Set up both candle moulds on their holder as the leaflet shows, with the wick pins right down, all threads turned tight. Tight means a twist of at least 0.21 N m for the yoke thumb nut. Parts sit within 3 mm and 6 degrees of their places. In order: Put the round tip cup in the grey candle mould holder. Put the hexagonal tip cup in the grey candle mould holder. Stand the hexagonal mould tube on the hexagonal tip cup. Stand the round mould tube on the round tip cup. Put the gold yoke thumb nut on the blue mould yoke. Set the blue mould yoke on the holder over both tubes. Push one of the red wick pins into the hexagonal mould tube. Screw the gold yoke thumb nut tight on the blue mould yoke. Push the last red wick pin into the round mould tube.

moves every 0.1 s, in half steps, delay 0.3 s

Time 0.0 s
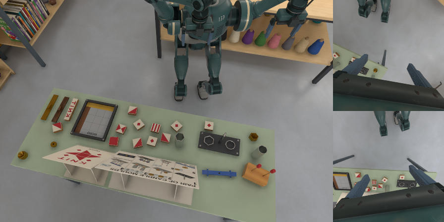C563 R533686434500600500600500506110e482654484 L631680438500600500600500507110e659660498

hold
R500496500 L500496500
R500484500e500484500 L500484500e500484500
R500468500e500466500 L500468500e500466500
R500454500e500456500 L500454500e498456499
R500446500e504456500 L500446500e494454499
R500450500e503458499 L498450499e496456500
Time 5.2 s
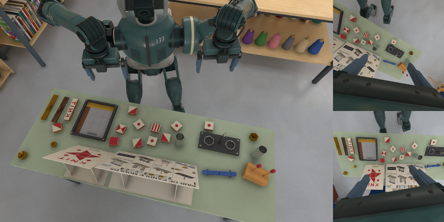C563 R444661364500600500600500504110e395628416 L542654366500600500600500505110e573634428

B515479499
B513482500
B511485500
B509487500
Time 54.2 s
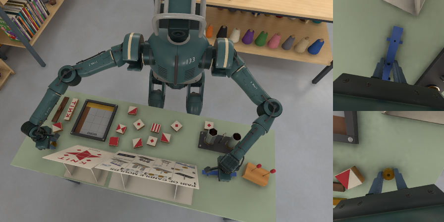C563 R342778341500600500514500401030e384703400 L565779301500600500507500600020e614711358

R500480500 L500480500
R500462500 L500462500
R500452500 L500452500
R500454500 L500456500
R500472500 L500472500
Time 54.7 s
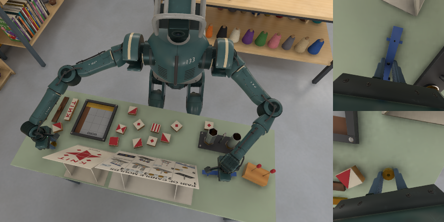C563 R342777341500600500514500401030e384702401 L565778301500600500507500600020e614710358

R500490500 L500488500
hold
hold
L501460519500502500500
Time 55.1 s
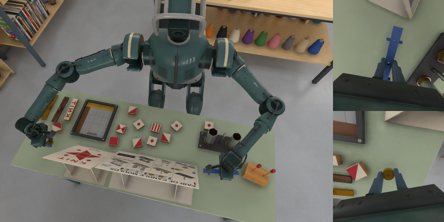C563 R342768341500600500514500401030e382699403 L565769301500600499506501600020e615707358

L503422540500504500500
L507406557500506500500
L510416569500508500500e540462531
L509420574501508498500
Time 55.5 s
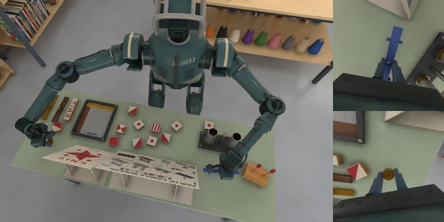C563 R342768341500600500514500401030e382699403 L565766303500600500507500600020e616706358

L509420574503508499500
L510422577502508501500
L510432581502510501500
L510460593503510499500
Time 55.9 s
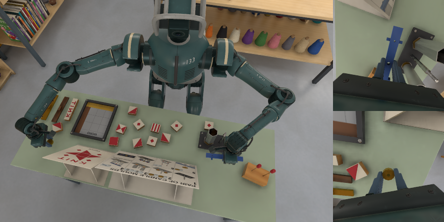C563 R342768341500600500514500401030e382699403 L567748316500600499512501599020e624698365

L512492594503510499500
L509516562
L503522524
R500500500 L498516503
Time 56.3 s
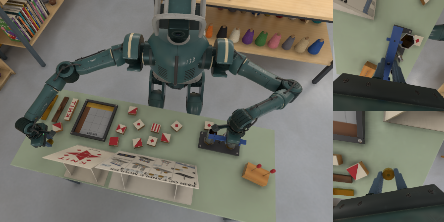C563 R342768341500600500514500401030e382699403 L569734333500600500519501598020e631694373

L500506500500502500500
hold
hold
L500510500
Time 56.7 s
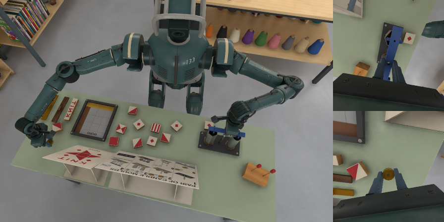C563 R342768341500600500514500401030e382699403 L570738341500600501521500598020e635695378

L500520500
L500522500
L501520498
L500520500
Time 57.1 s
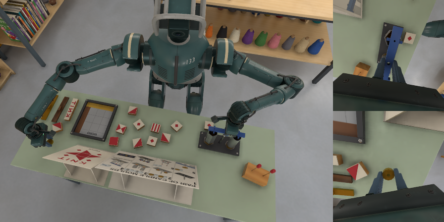C563 R342768341500600500514500401030e382699403 L570739341500600500522500598020e635696378

L500520500
L500512500
hold
hold
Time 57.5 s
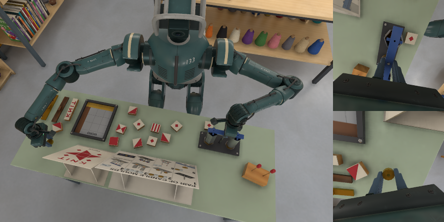C563 R342768341500600500514500401030e382699403 L570743341500600500522500598020e635697378

L500502500500500500518
Le500492500
hold
hold
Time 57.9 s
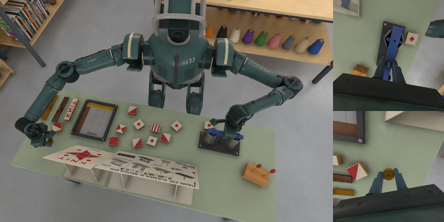C563 R342768341500600500514500401030e382699403 L570745341500600500522500598020e635698379

hold
hold
R518486501 L501484498
R552464501 L503456495
R577446501 L508438473
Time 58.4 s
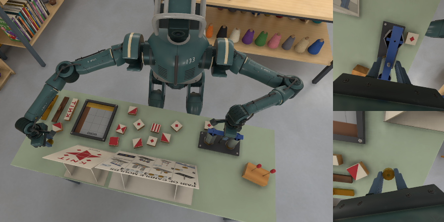C563 R342768341500600500514500401030e382699403 L570745341500600500522500598038e635697379

R584442501 L519444437
R587446500 L519462433
R590454499 L511482463
R593466501
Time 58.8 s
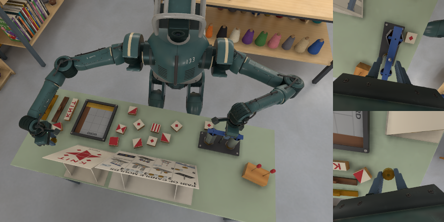C563 R352762341500600500514500401030e380696410 L571737339500600500522500598038e634695377

R599480502
R600496501e502494501 L500502500
R600508501e503494490
R580510501e502496492
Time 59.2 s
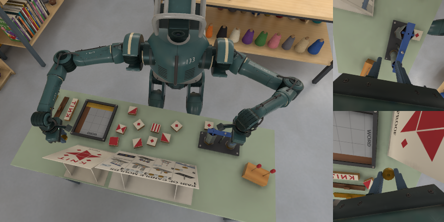C563 R370752341500600500514500401030e379694416 L574732330500600500522500598038e632694374

R538506501
R509502500
hold
hold
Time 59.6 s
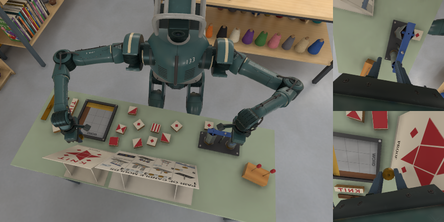C563 R390753341500600500514500401030e379693415 L574733330500600500522500598038e632694374

hold
hold
R499498502
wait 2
R500500500
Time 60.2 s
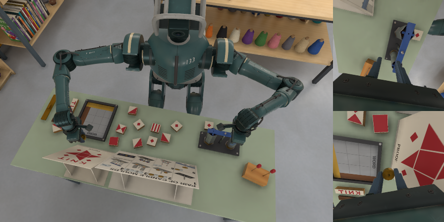C563 R391753341500600500514500401030e379693415 L573732330500600500522500598038e632694374

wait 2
B500504500
B499511500
B498518500
B498524501
B498529501
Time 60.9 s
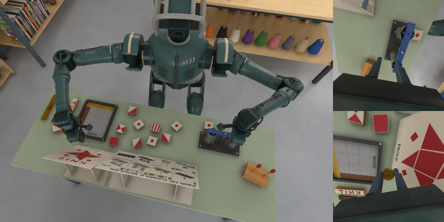C563 R391753341500600500514500401030e379693415 L574732330500600500522500598038e633694374

B498533500
B497534500
B497534500
B497531500
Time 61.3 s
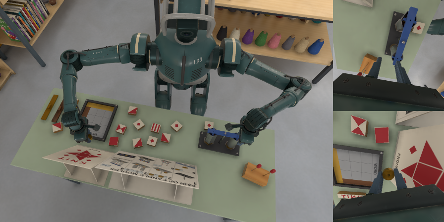C563 R401753341500600500514500401030e389693415 L584732330500600500522500598038e642694374

B498528500
B498523501
B499516501
B499509500
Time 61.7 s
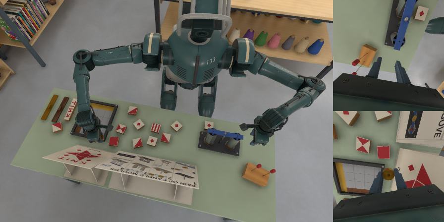C563 R416753341500600500514500401030e403693415 L598732330500600500522500598038e657694374

hold
hold
hold
hold
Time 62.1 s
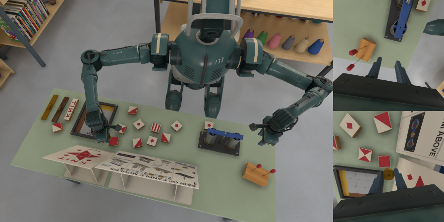C563 R424753341500600500514500401030e411693415 L606732330499600500522500598038e664694374

hold
R543488501500480500500 L513486457500506500500
R586478502500458500500 L527474414500512500500
R606472499500450500500 L534478393500516500500
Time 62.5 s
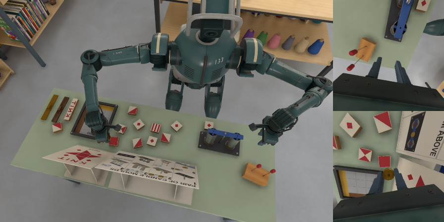C563 R423753341500600500514500401030e411693415 L606732330500600500522500598038e664694374

R605474501500450500500 L533490390500516500500
R605474501500450500500 L532506392500516500500
R605476501501450498500e518480451 L530518400498516499500
R605478501501450498500e522480444 L521516436e471498475
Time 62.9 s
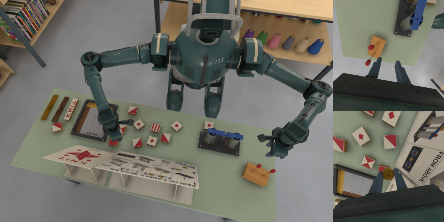C563 R440749341500600500541500409030e412692411 L611729313499600500530500595038e660693369

R604478503500450500500e527482439 L509506475498504499500e489490491
R605480504500450500500 Le503492504
R605482501500450500500
R606482499501450498500
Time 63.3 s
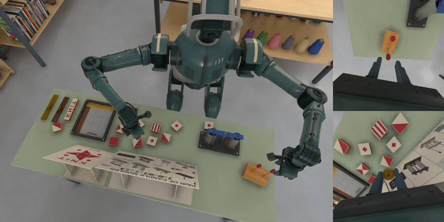C563 R463744341500600500572500430030e415689401 L616731296500600501538500592038e651693360

R606482502501450498500
R606484502500448500500e560482428
R605486501500448500500e565478433
R605486501500450500500
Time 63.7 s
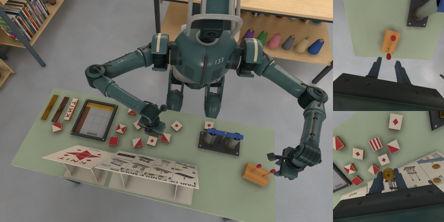C563 R485740341500600501592500461030e423686387 L616731296500600500539500592038e651692360

R605486501500450500500
R606488502501450498500
R606490502501450498500
R607490500498448499500
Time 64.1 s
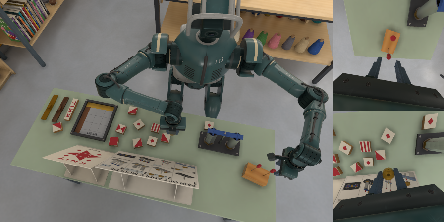C563 R508737341499600501600501498030e437682372 L616731296500600500539500592038e652692360

R607490500498448499500e595490461
R606490502500450500500e595492468
R605490501500450500500e599494475
R605490501498450499500
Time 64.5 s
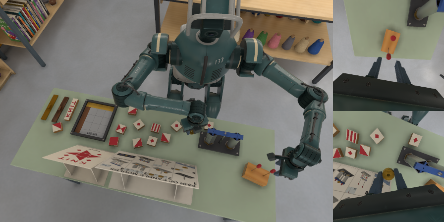C563 R531735341499600501593501536030e456681360 L616731296500600500539500592038e652692360

R607492500499448497500
R606498499501450498500
R597506499500454500500
R561518502498470499500
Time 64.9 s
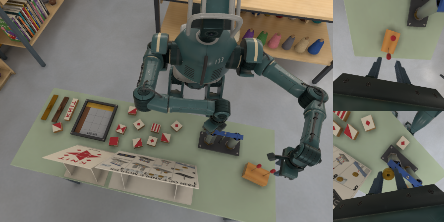C563 R553733341499600500574501568030e478679354 L616731296500600500539500592038e652692360

R521524500
R499516497
hold
R500500500
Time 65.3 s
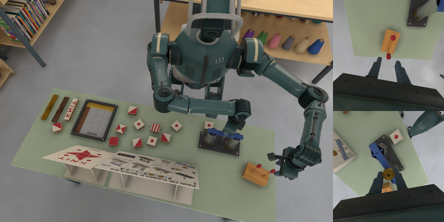C563 R570735341499600500552500585030e497681354 L616731296500600500539500592038e652692360

hold
hold
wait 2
R497500501 L498500499
hold
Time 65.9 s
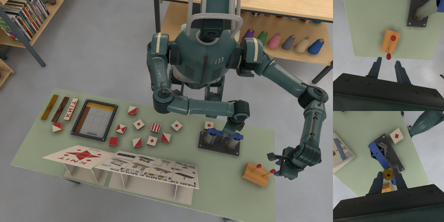C563 R570736341499600500553500585030e496682354 L616731296500600500539500592038e652692360

hold
hold
R501506498 L502520501
R501514498 L502538501
R501516498 L502542501
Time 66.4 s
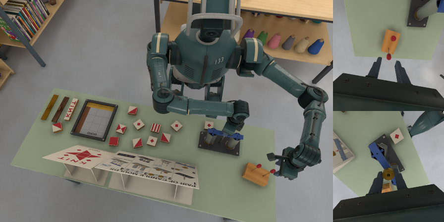C563 R569736341499600500553500585030e496682354 L616731296500600500539500592038e651692360

R500512500 L502536501
L500532500
R500504500500508500500 L500530500499500502462
R500500500500544500500 L500518500
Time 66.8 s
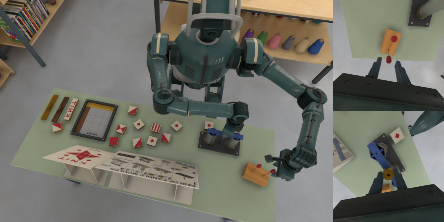C563 R570739341499600500553500585030e496684353 L616738296500600500539500592038e652694361

R500500500499584502500 L500502500
R500500500500606500500 L500472500
R500500500499610502500 L500444500
R500500500499610502500 L500428500
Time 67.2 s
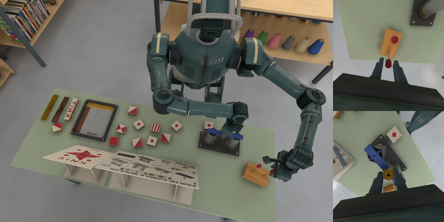C563 R569739341499600500576500565030e496683353 L616743296499600500539501592018e653697362

R500500500499610502500e500482504 L500434500
R500500500499610502500 L500458500
R500500500499610502500
R500500500499610502500
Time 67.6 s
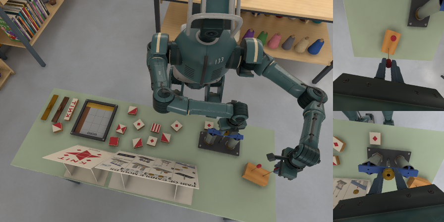C563 R569739341499600500600501500030e496682354 L616731296499600499539501592014e652693361

R500502500499610502500
R500502500499610502500
R500502500499610502500
R502502501499610502500e503480506
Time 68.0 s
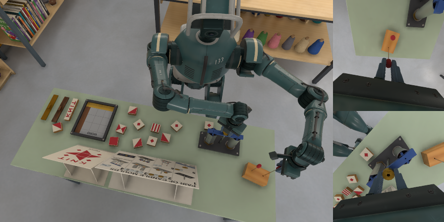C563 R569739341499600500569501428030e496679354 L616728296499600500539501592014e651691360

R502502501500608500500
R502502501500610500500 L502500501
R500502500499610502500
R500502500499610502500
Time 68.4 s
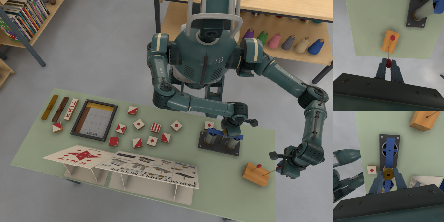C563 R569739341499600500496500400030e497675355 L616728296499600500539501592014e651691360

R500502500499610502500
R500502500499610502500e508474511
R500502500499610502500
R500502500499610502500
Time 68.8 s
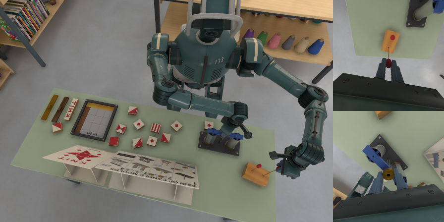C563 R569739341499600500425500434030e497672357 L616728296499600500539501592014e652692360

R500502500499610502500
R500502500499608502500
R500502500499610502500
R500502500499610502500
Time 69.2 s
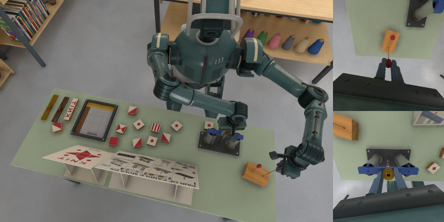C563 R569739341500600500400500508030e499667359 L617728296499600500539501592014e652692360

R500502500499610502500
R500502500501610503500
R500502500501602503500
R500502500499566502500
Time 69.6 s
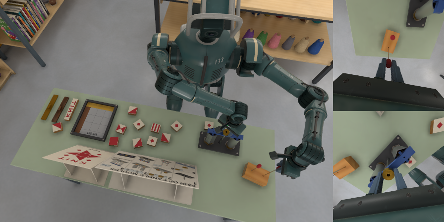C563 R570739341500600500437500578030e501661361 L617728296499600500539501592014e652692360

hold
hold
hold
R500504500500500500510
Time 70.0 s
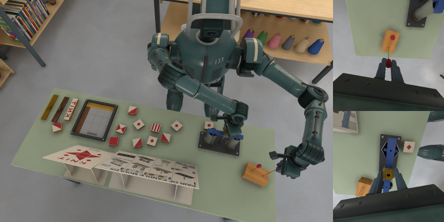C563 R570739341499600500491500600030e504657364 L617728296499600500539501592014e652692360

R500504500500500500508
hold
hold
R500498500500474500500
R500498500500432500500
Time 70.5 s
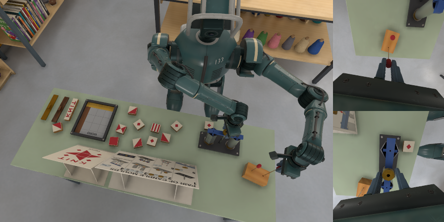C563 R570740341500600500492500600038e504657364 L617728296499600500539501592014e652692360

R500500500500402500500
R500500500500392500500
R500500500500390500500
R500500500501390498500
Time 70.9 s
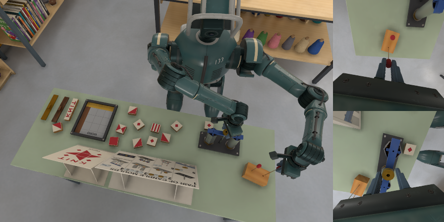C563 R570740341499600500470500595038e503659363 L617728296499600500539501592014e652692360

R500500500501392498500
R500500500500392500500e493518492
R500500500500390500500
R501500498500390500500
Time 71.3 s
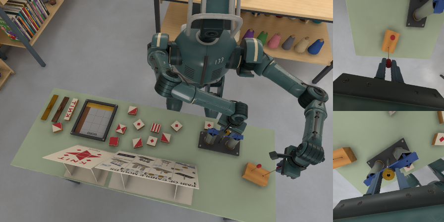C563 R570740341500600500410500544038e500664360 L617728296499600500539501592014e652692360

R501500498500390500500
R500500500500390500500
R499498502500392500500
R500500500501390498500
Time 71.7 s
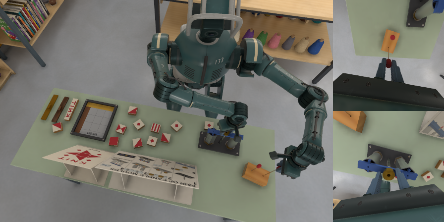C563 R570740341500600500406500466038e498669358 L617728296499600500539501592014e652692360

R500500500501390498500
R500500500500392500500
R500500500500390500500
R500500500500390500500e499510497
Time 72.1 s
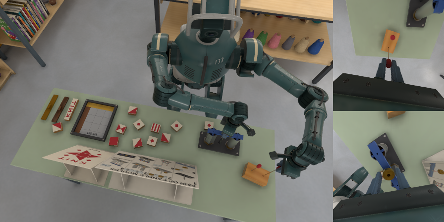C563 R570740341500600500459500409038e497674356 L617728296499600500539501592014e652692360

R500500500500390500500
R500500500500390500500
R500500500500392500500
R500500500500390500500
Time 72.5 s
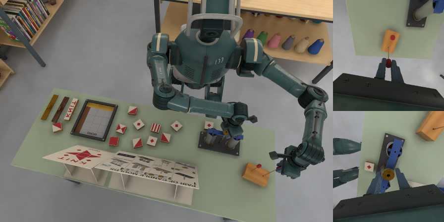C563 R569740341499600500537501407038e497677355 L617728296499600500539501592014e652692360

R500500500501390498500
R500500500500390500500
R500500500500390500500
R500500500500390500500
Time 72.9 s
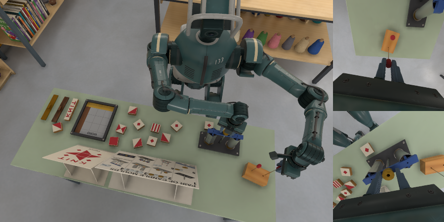C563 R570740341499600500593501463038e496680354 L617728296499600500539501592014e652692360

R498500499500416500500
R500500500500458500500
hold
hold
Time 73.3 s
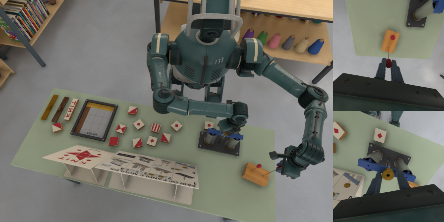C563 R570740341499600500591501542038e496683354 L617728296499600500539501592014e652692360

hold
R500500500500500500462
hold
hold
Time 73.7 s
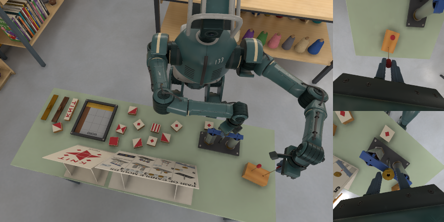C563 R570740341499600500582500558038e496684353 L617728296499600500539501592014e652692360

hold
R500500500500524500500
R500500500500568500500
R500502500500598500500e501484503
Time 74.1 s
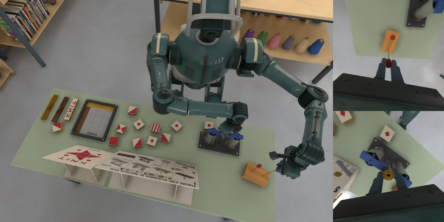C563 R569740341499600500582501558030e496684354 L617728296499600500539501592014e652692360

R500502500500608500500
R500502500500610500500
R500502500500610500500
R500502500500610500500
